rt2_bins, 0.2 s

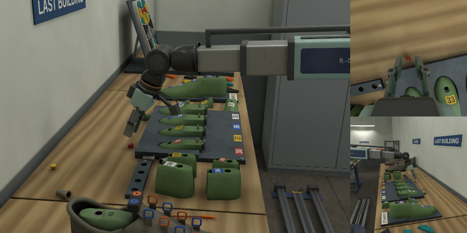R 772 -109 60, 38 -8 -92, -20 -98 1, 30. Camera 547 1041 517, 8 -94 -34, -100 -9 2

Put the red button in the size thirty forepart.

0 128 128 128 128 128 128 176
